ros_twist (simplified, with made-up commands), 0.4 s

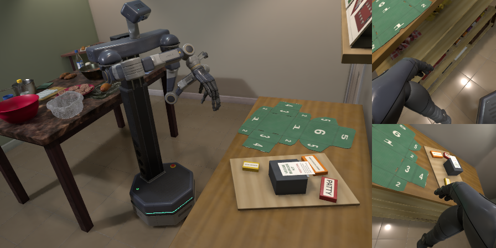R 528 65 228, 0 0 -100, 100 0 0, 96, tips 15 -12 123, 21 106 124, 4 106 125, -13 107 122, -28 104 102. L 314 273 21, -17 -20 -97, -99 3 17, 96, tips 15 12 123, 21 -106 124, 4 -106 125, -13 -107 122, -28 -104 102. Base. Camera 1406 -829 752, -68 56 -48, 68 73 -11

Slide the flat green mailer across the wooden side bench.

right_twist: {linear: {x: 0.000, y: 0.000, z: 0.000}, angular: {x: 0.00, y: 0.00, z: 0.00}}
right_gripper: {position: 0.096}
right_thumb: {thumb_x: 0.000, thumb_y: 0.000, thumb_z: 0.000}
right_index: {index_x: 0.000, index_y: 0.000, index_z: 0.000}
right_middle: {middle_x: 0.000, middle_y: 0.000, middle_z: 0.000}
right_ring: {ring_x: 0.000, ring_y: 0.000, ring_z: 0.000}
right_little: {little_x: 0.000, little_y: 0.000, little_z: 0.000}
left_twist: {linear: {x: 0.082, y: 0.041, z: 0.050}, angular: {x: 0.31, y: -0.17, z: -0.10}}
left_gripper: {position: 0.096}
left_thumb: {thumb_x: 0.000, thumb_y: 0.000, thumb_z: 0.000}
left_index: {index_x: 0.000, index_y: 0.000, index_z: 0.000}
left_middle: {middle_x: 0.000, middle_y: 0.000, middle_z: 0.000}
left_ring: {ring_x: 0.000, ring_y: 0.000, ring_z: 0.000}
left_little: {little_x: 0.000, little_y: 0.000, little_z: 0.000}
cmd_vel: {linear: {x: 0.000, y: 0.000}, angular: {z: 0.000}}
